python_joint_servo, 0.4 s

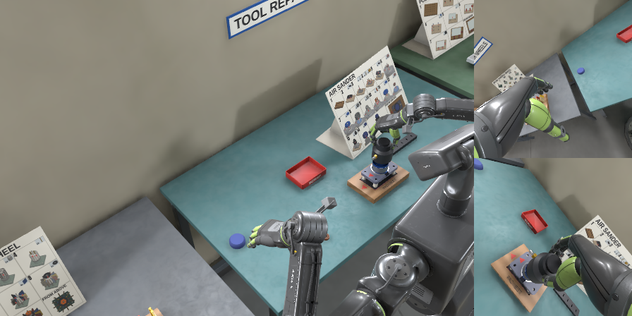R joints 127 94 -121 129 -105 62 -153, 393 -349 1053, 1 -1 -100, 98 21 0, 45, tips 16 16 124, 24 76 125, 6 77 125, -10 43 56, -22 42 51. L joints 96 88 -39 130 102 -106 44, 290 340 1248, 0 0 -100, -100 0 0, 96, tips 15 12 123, 21 -106 124, 4 -106 125, -13 -107 122, -28 -104 102. Torso joints 470. Base. Camera -199 862 2266, 55 -47 -69, -72 -69 -10
right.servo_j([2.219, 1.635, -2.119, 2.247, -1.831, 1.086, -2.673])
right.gripper.move(0.045)
right.move_thumb(0.016, 0.016, 0.124)
right.move_index(0.024, 0.076, 0.125)
right.move_middle(0.006, 0.077, 0.125)
right.move_ring(-0.010, 0.043, 0.056)
right.move_little(-0.022, 0.042, 0.051)
left.servo_j([1.680, 1.529, -0.684, 2.272, 1.788, -1.851, 0.764])
left.gripper.move(0.096)
left.move_thumb(0.015, 0.012, 0.123)
left.move_index(0.021, -0.106, 0.124)
left.move_middle(0.004, -0.106, 0.125)
left.move_ring(-0.013, -0.107, 0.122)
left.move_little(-0.028, -0.104, 0.102)
torso.move(0.470)
base.move(0.000, 0.000, 0.000)

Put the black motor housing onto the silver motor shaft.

right.servo_j([2.196, 1.631, -2.134, 2.252, -1.855, 1.055, -2.665])
right.gripper.move(0.030)
right.move_thumb(0.018, 0.045, 0.117)
right.move_index(0.022, 0.061, 0.122)
right.move_middle(0.006, 0.062, 0.121)
